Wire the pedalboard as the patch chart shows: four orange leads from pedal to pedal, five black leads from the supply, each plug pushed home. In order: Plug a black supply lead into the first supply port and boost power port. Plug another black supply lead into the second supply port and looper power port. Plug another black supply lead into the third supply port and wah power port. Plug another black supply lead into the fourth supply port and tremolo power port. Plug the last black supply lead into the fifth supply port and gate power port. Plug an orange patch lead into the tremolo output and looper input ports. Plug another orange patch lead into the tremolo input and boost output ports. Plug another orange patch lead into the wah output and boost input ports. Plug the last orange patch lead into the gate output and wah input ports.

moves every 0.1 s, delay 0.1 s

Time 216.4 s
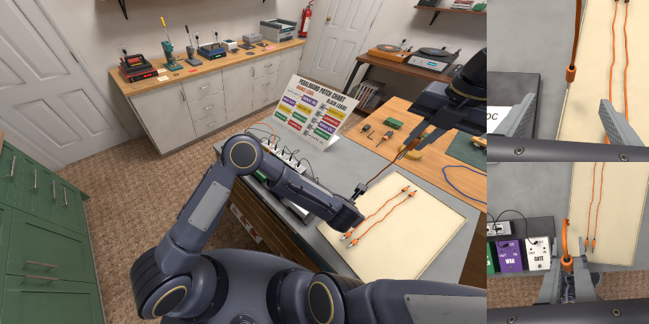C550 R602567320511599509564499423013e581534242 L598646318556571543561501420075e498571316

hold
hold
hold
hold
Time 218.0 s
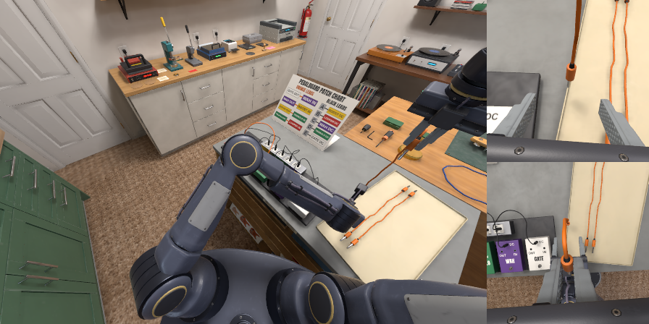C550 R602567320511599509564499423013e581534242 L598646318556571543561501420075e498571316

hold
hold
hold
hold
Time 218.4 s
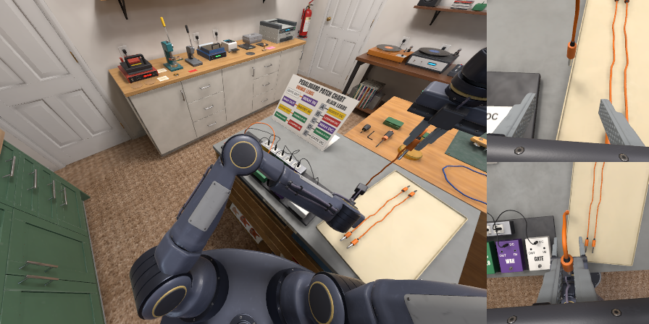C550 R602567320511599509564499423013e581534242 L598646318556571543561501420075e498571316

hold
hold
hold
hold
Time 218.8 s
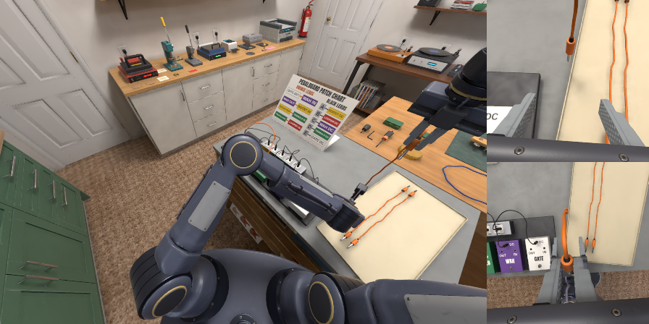C550 R602567320511599509564499423013e581534242 L598646318556571543561501420075e498571316

hold
hold
hold
hold
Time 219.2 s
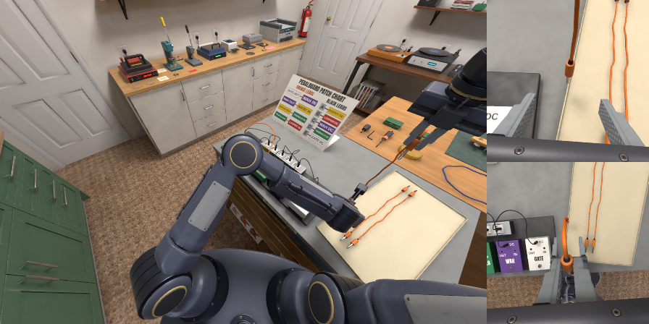C550 R602567320511599509564499423013e581534242 L598646318556571543561501420075e498571316

hold
hold
hold
hold
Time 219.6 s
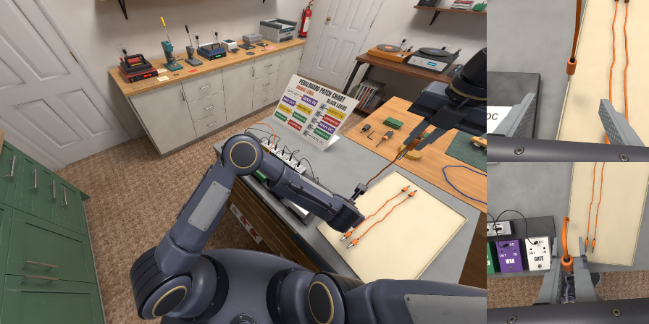C550 R602567320511599509564499423013e581534242 L598646318556571543561501420075e498571316

hold
hold
hold
hold
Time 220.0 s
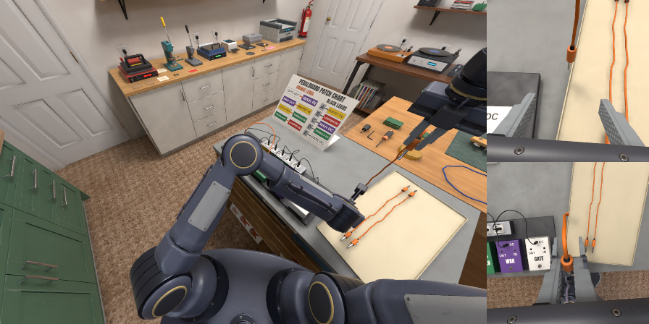C550 R602567320511599509564499423013e581534242 L598646318556571543561501420075e498571316

L501499501
L504499503
L506500504
L506499504
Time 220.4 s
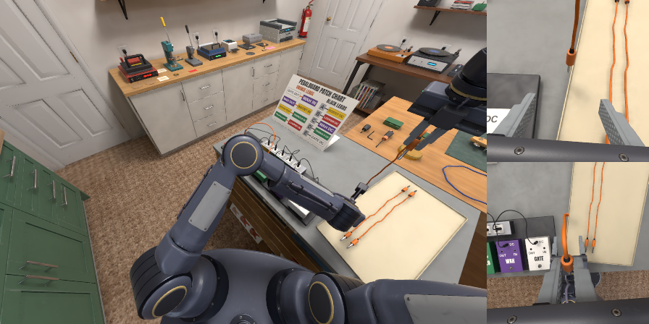C550 R602567320511599509564499423013e581534242 L600646319556571543561501420075e499572316

L503499503
hold
hold
hold
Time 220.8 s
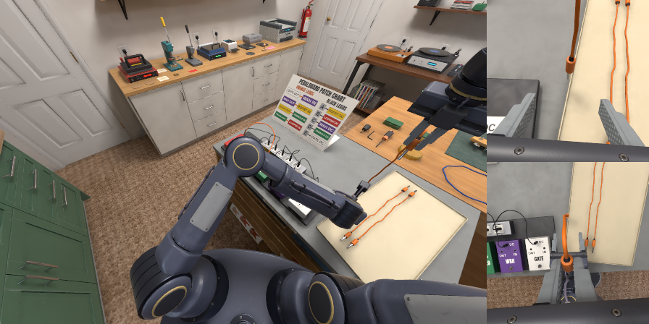C550 R602567320511599509564499423013e581534242 L601646320556571543561501420075e500573316

L503501501500500500465
L507504505
L513506509
L517506513
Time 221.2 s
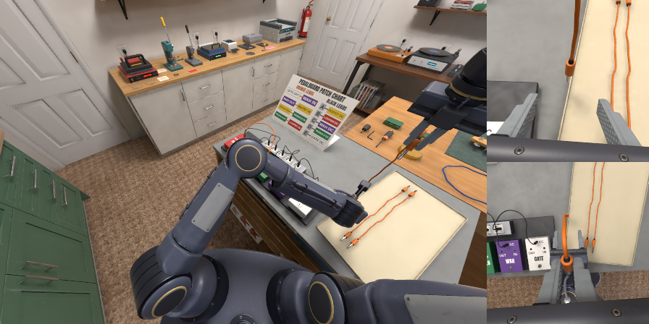C550 R602567320511599509564499423013e581534242 L604647322556571543561501420056e502575316

L520505515
L519503515e511519501
L515500511e509515500
L510499508
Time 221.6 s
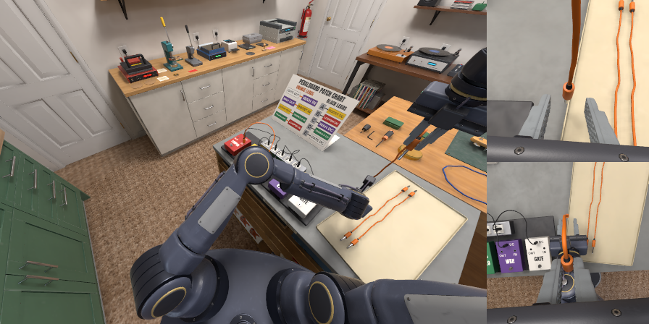C550 R602567320511599508564499423013e581534242 L612649328556571543561501421040e506582316

L505498503
hold
L499499499
L499499499500500500460
hold
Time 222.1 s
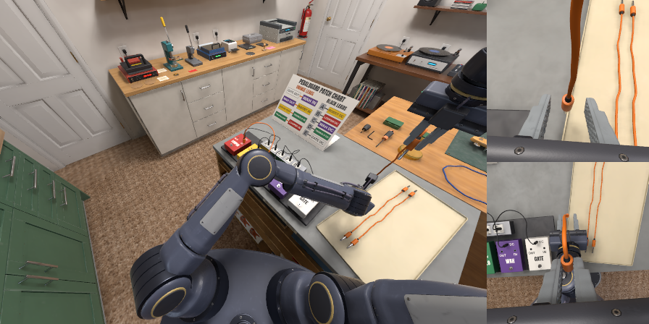C550 R602566320511599509564499423013e581534242 L614649329556571543561501420040e507583316

hold
hold
hold
hold
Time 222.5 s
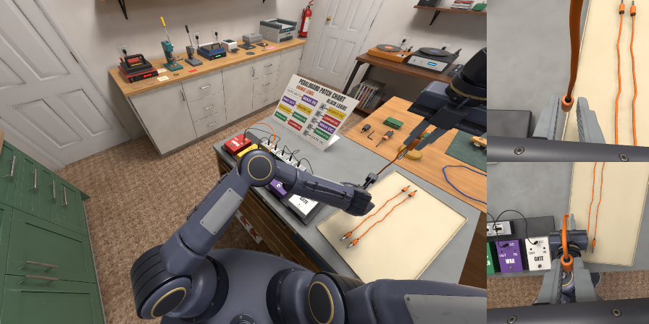C550 R602566320511599509564499423013e581534242 L614649329556571543561501420013e507583316

hold
hold
R495501502501500499500 L493493497
R492502506502499499500 L486487493
R488503510503498498500 L476477488
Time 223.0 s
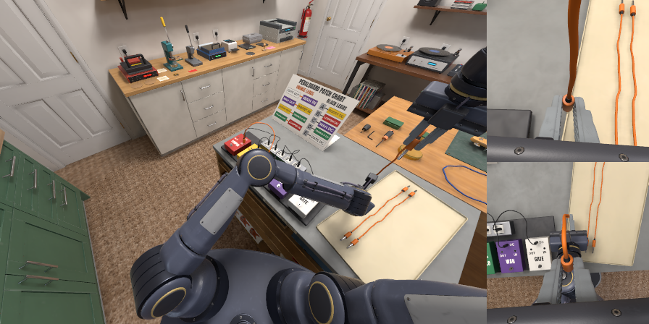C550 R601567321512599509564500424013e580534242 L612648329556571543561501420013e505580316

R485504514504498497500 L467470485
R483505517504498496500 L459467488
R481506519505497496500 L455470495e461471507
R478507522506497495500 L452477509500498500500e456477510
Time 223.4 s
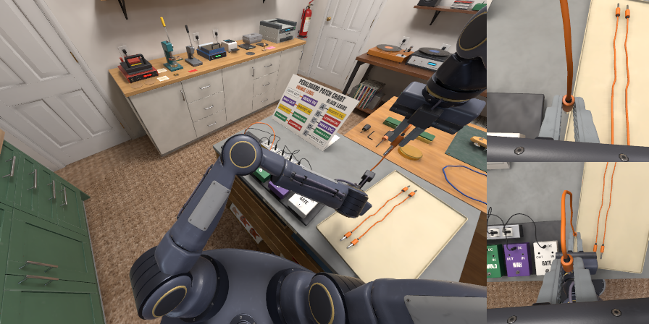C550 R595569327516598515567501426013e581533244 L599636324556570543560501420013e492567318

R477507524506497495500 L452485522500497500500e455483511
R477508525506497495500 L453491530e455487511
R477509524506496495500 L453493535500497501500e454490510
R477508523507496495500 L454495535500497500500
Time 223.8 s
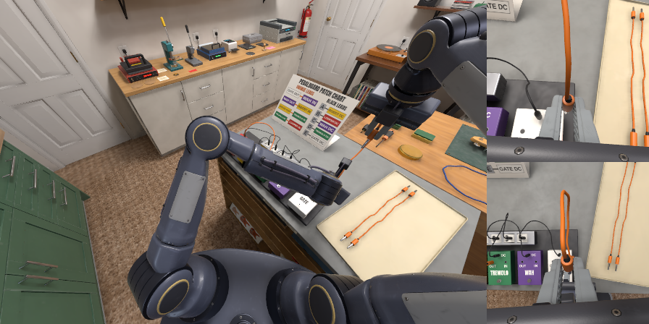C550 R586573338522595524570501429013e581533248 L579630334555570545563501422013e473561322

R477508523507497495500 L455496535500497500500
R477509524506497495500 L455496535500497500500
R477510524506497495500 L455495536500497501500
R477511524506497495500 L455495535501498500500
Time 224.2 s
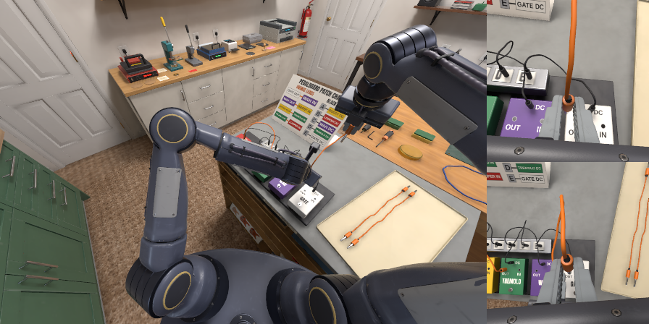C550 R577577348527590533574502432013e580534254 L561628349553571547566501425013e455558323

R477511523506496495500 L455495535501497500500e460499498
R477511523506496495500 L454496536500497500500
R478511523506497495500e497503522 L455495536500497500500
R478512523506497495500 L456495535501497500500
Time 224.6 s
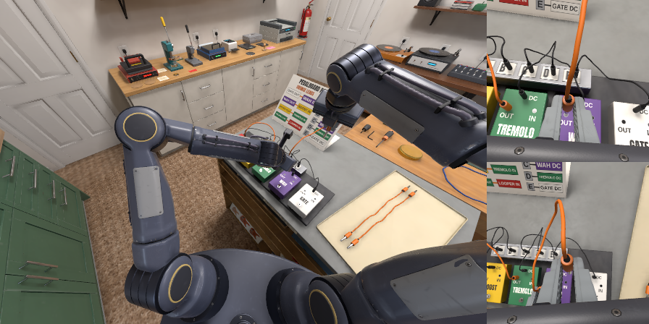C550 R568582358532585541577502436013e579534262 L543627364551570549569501427013e439557321

R479513523506497495500 L456495535501497500500
R478513522506497495500 L456495535500497500500
R479513522506497495500 L455495536500497500500e470510497
R479513522506496495500 L456496535e471514499
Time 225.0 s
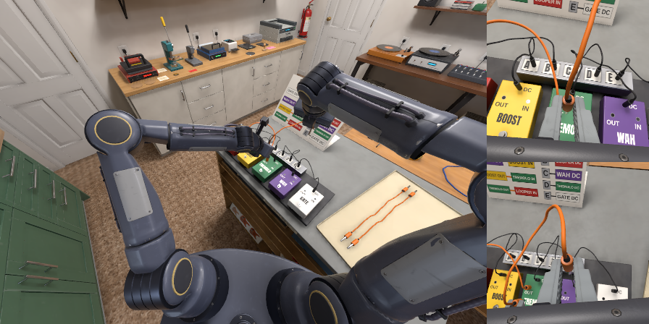C550 R560588369536579550580501439013e575536272 L524625380549570552572501430013e426559318

R479513521506497495500 L459499535501498500500e475516501
R480513520506497496500 L468507536501497500500
R481512519505497496500 L479518537
R485510517504498497500 L496529531
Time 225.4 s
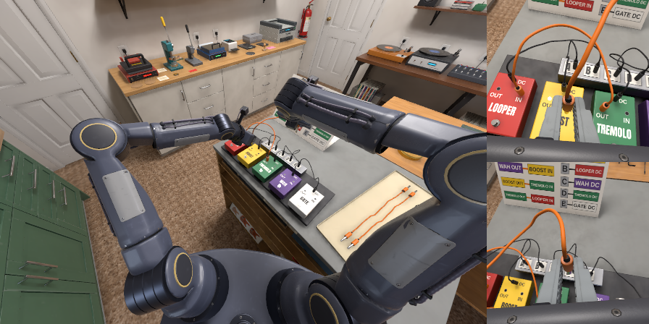C550 R551593378539572557582501443013e571538281 L509627395547570554574501433013e419567321

R487508514504498497500 L508533525
R490506510503498498500 L513528516
R493504507502498498500 L510519509
R496502503 L506508503
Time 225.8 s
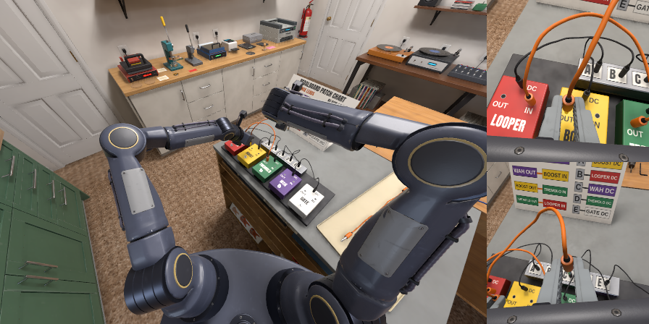C550 R546597384540568561584500445013e567540285 L511639405547570554574501433013e424575328

hold
L501499498
hold
hold
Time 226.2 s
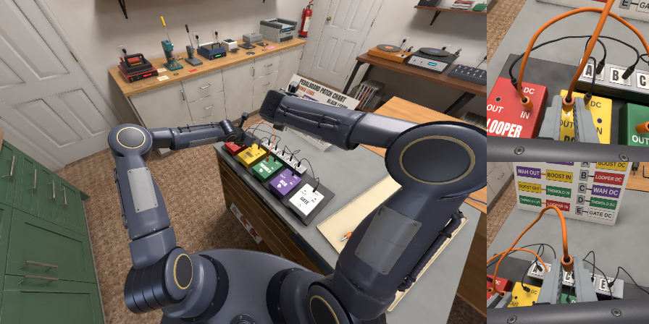C550 R545597384540567562584499446013e566540286 L512641406547570554574502433013e425575329

hold
R502499499 L501499499
R503499499 L502499498
hold
hold
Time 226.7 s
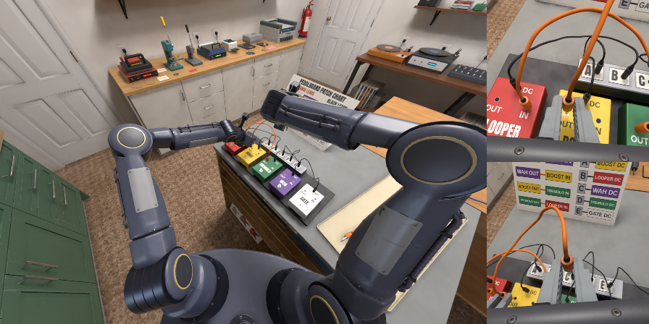C550 R546597385540567562584499446013e567540286 L513641405547570554574502433013e425575329

R500499498
hold
L500501500e500505503
L500506500e500507504
L500508500e501506504
L500507499e502504503
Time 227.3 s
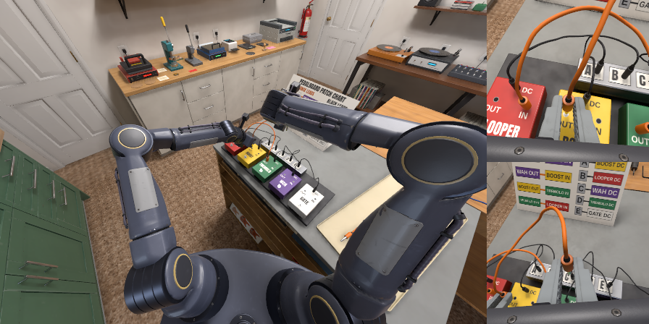C550 R546598384540567562584499446013e567540286 L513643406547570554574502433013e425577330

L501505499e502504502
L500505499e502504502
L500506499e501504502
L499509498e501504503
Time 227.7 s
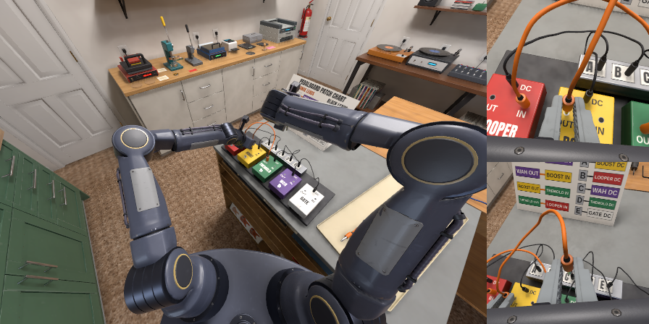C550 R546597384540567562584499446013e567540286 L513645406547570554574502433013e426577330

L499513498e502505504
L499513498e503505504
L499516498e503507504
L499516498e503507504
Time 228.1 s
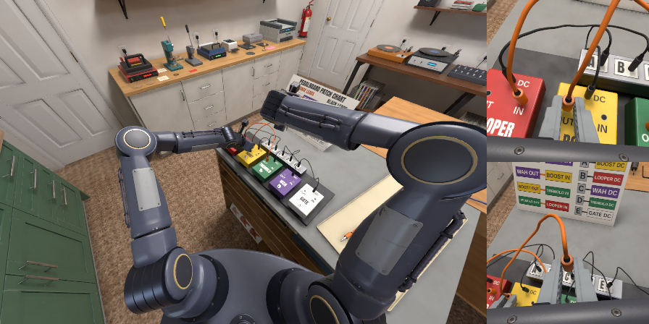C550 R546598384540567562584499446013e567540286 L513649406548569555574502433013e426579331

L499517498e503507504
L498514498e502507504
L499507498
L499502498
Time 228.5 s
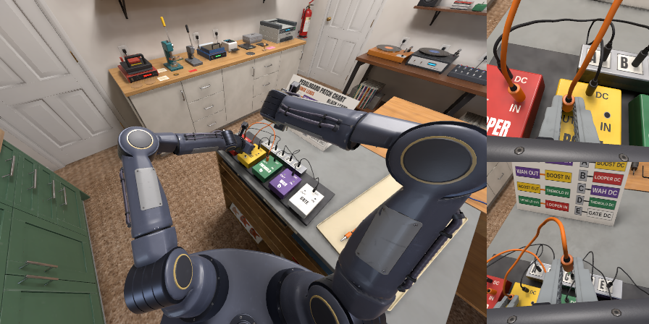C550 R546598385540567562584499446013e567540286 L513652406548568555574502433013e426580332

L499499499
hold
hold
L499499498500499501512
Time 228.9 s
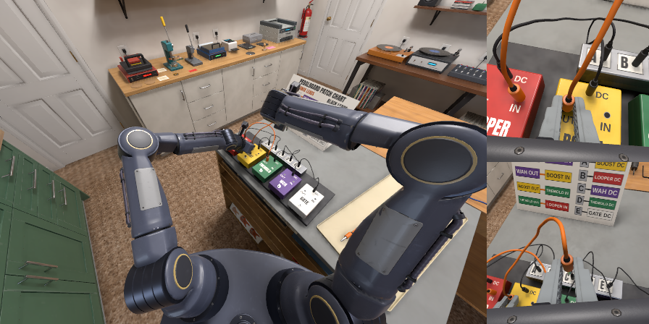C550 R546597384540567562584499446013e567540286 L513652406548569554574501433013e426580332

hold
hold
hold
L500498499
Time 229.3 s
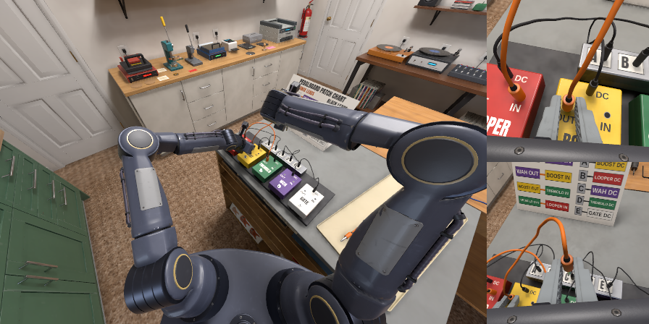C550 R546597384540567562584499446013e567540286 L512652406547570554575502433025e427579332

L501499499
hold
hold
hold
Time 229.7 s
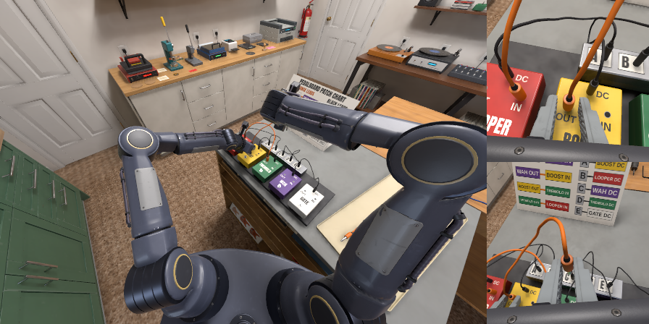C550 R546597384540567562584499446013e567540286 L513652406547570554575502433025e427579332

R501508497500499500500 L497494496
R501518494500497501500 L493489492
R502532490499495501500 L489482486
R501541487498494501500 L487476482
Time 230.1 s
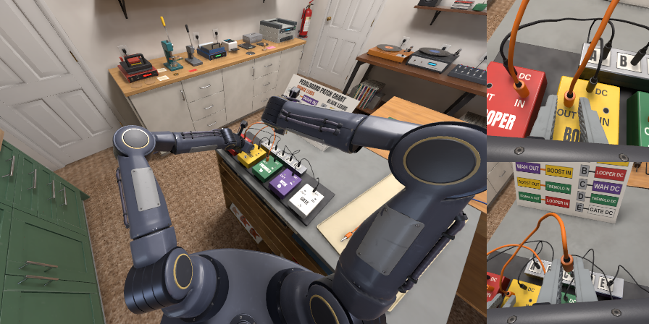C550 R546605383537568563586500449013e568540285 L510648403546570554575502434025e424575329

R496546484498495501500 L485469481
R490546482499496501500 L482465480e479482477
R486543483 L476465482
R485540485 L469469486499499500500
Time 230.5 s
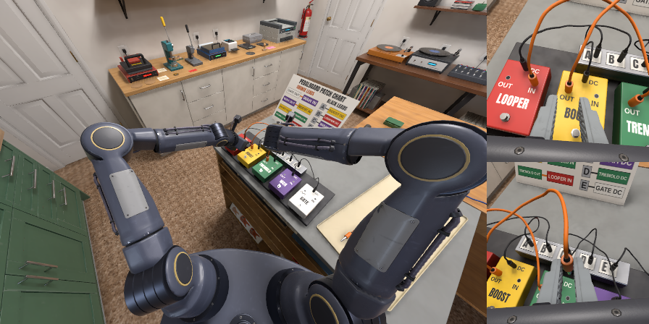C550 R543624376533569564589500454013e567541288 L502634395547570554575502434025e415567319

R489539489e490511521 L463477494
R494537493 L463487499499498500500
R498530497 L471495502499498500500
R500523498 L480497501
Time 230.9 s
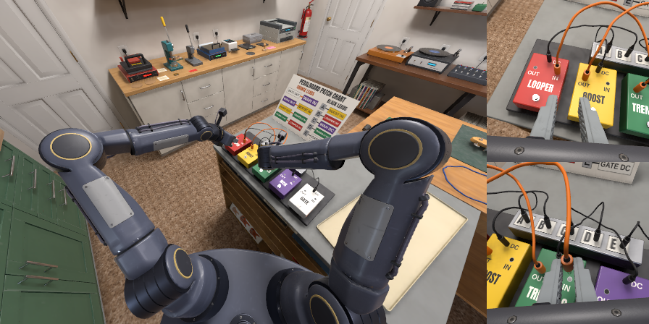C550 R540639374533569564589500454013e563546296 L488628394545571555576501436025e406565310

R500511499 L491497500
R501503499 L497499500
L501499499500500500500
hold
hold
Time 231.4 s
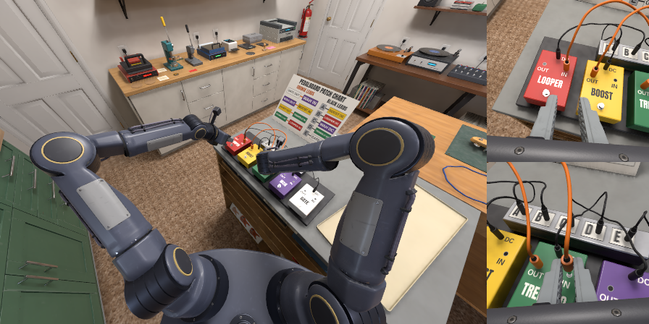C550 R540642374533569564589500454013e562547298 L485627395545571554577501436025e405565309

R500501499
R500503499
R500504499
R500504498
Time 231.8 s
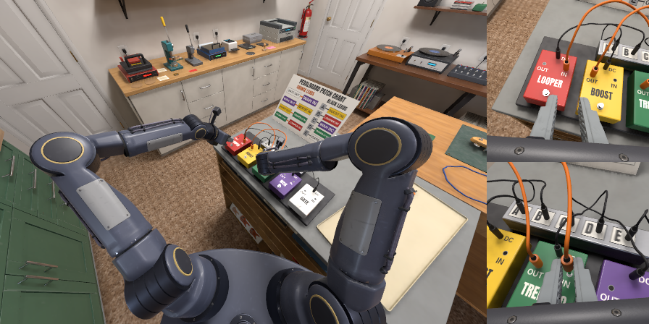C550 R540644374533569564589500454013e562548299 L485627395545571554577501436025e405565309

R500505498
R500506499
R501509499
R501511498
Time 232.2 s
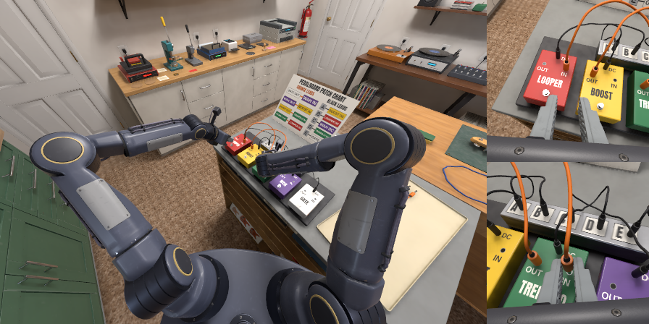C550 R539647373533569564589500454013e561549300 L485627395545571554577501436025e405565309

R500512498
R500515497
R500515497
R500517497
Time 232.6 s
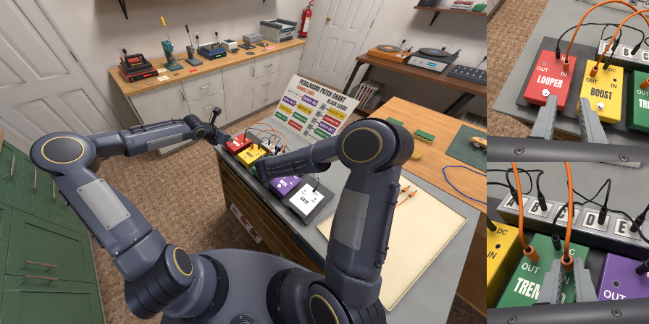C550 R540650374534568565589500454013e559551303 L485627395545571555577501436025e405565310

R500515497
R500509497
R500503498
R500499498
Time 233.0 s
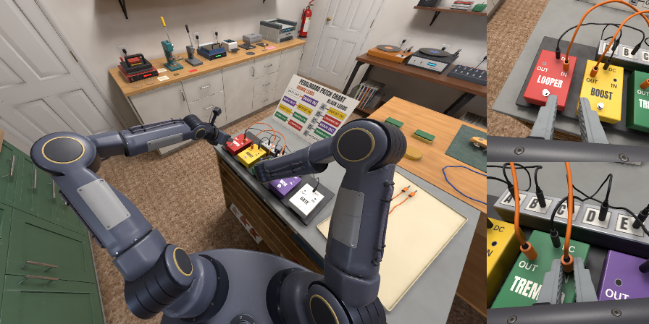C550 R539652374534568565589500454013e559552304 L485628395545571554577501436025e405566310

hold
R500498498
hold
hold
R500498498499500500512
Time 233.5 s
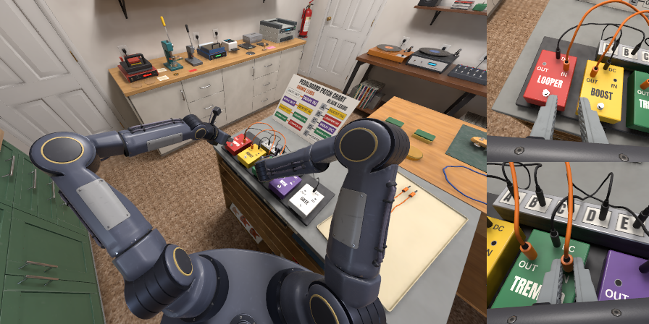C550 R539652373533569564589500454013e559551303 L485627395545571554577501436025e405565309

hold
hold
hold
R501500499
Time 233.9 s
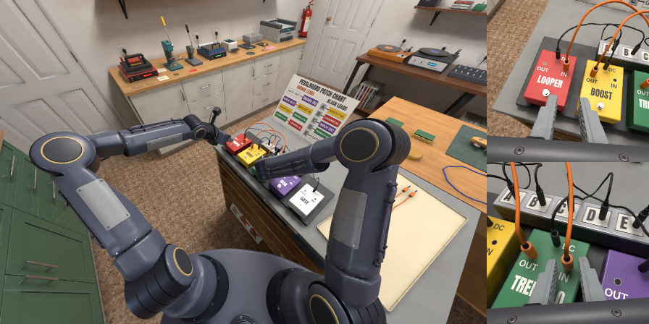C550 R539652373533570563589499454025e559551303 L485627395545571554577501436025e405565309

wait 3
R498494494
R495487488
R492477482
R490470480
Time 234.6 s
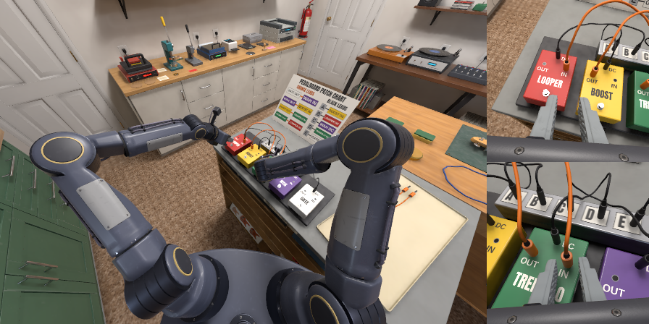C550 R538649370533570563589499454025e560548299 L485627395545571554577501436025e405565309

R490461478
R491455478
R498454476498501502500
R506460473495502505500
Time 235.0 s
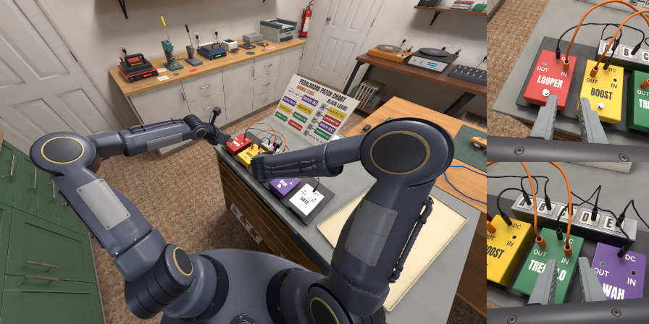C550 R534632361533570563589500454025e564539286 L485627395545571554577501436025e405565309

R520476472492504508500
R532492472489506511500
R537503474487507512500
R538505474486507512495
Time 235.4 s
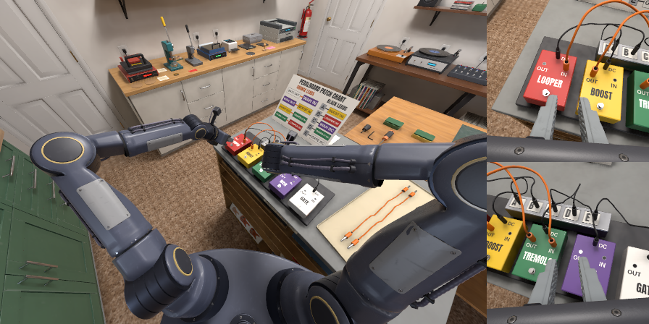C550 R543624350527581552586505449025e575535270 L485627395545571554577501436025e405566310

R538505474486506512500
R537505474487506513500 L500499499
R537505474487507513500
R536504474487507512500
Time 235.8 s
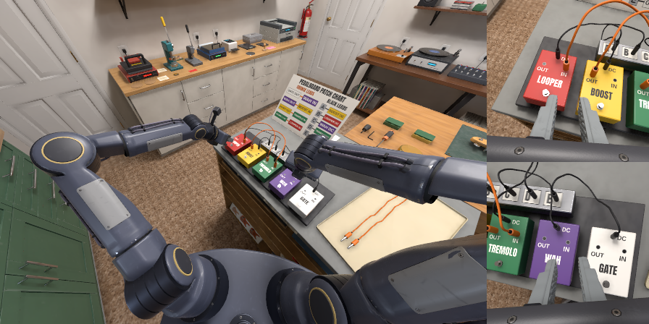C550 R558626340515593533579509440021e582534257 L485627395545571554577501436025e405566310

R537504474486506512500
R536504474487506512500
R535504474487506512500
R535503474487506512500
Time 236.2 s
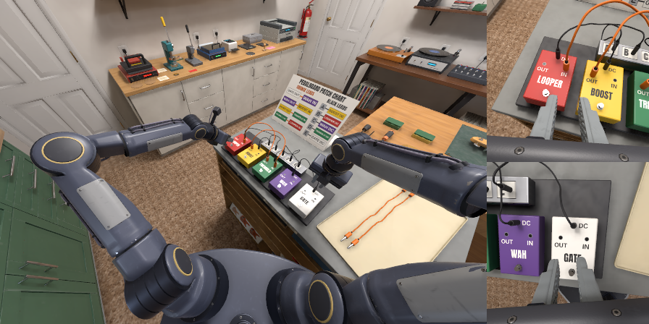C550 R573628329500599514571510431020e584534251 L485627395545571554577501436025e404566310

R535503474487506512500
R535503475487506512500
R536503474486506512500
R536502474487506512500
